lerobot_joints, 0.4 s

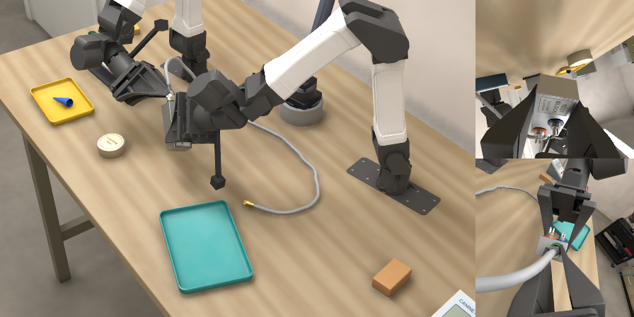R joints -3 -5 140 29 18 62, 291 -139 144, 15 94 -30, 73 11 68, 16. L joints 44 10 122 -3 53 -57, 334 -66 77, 2 -86 -51, 87 -23 43, 45. Camera 1099 814 1013, -56 -52 -65, -68 73 1
{"right_j1.pos": -3.3, "right_j2.pos": -4.6, "right_j3.pos": 139.5, "right_j4.pos": 28.5, "right_j5.pos": 18.5, "right_j6.pos": 62.0, "right_grip.pos": 22, "left_j1.pos": 43.9, "left_j2.pos": 10.2, "left_j3.pos": 122.2, "left_j4.pos": -2.6, "left_j5.pos": 52.7, "left_j6.pos": -56.8, "left_grip.pos": 60}

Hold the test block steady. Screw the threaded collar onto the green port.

{"right_j1.pos": -3.1, "right_j2.pos": -4.7, "right_j3.pos": 139.6, "right_j4.pos": 28.2, "right_j5.pos": 17.8, "right_j6.pos": 61.9, "right_grip.pos": 42, "left_j1.pos": 43.9, "left_j2.pos": 10.2, "left_j3.pos": 122.2, "left_j4.pos": -2.7, "left_j5.pos": 52.6, "left_j6.pos": -56.8, "left_grip.pos": 46}
